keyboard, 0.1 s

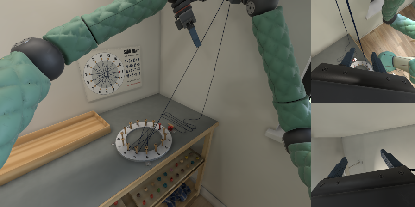R 276 -180 740, -35 -58 74, -25 82 52, 100. L 169 68 652, 50 87 -7, -14 0 -99, 50. Base. Head -6 28. Camera 549, 0 47 88, 100 0 0

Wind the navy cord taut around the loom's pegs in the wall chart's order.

R> d1 r1 w1 x1 L> d8 r8 w4
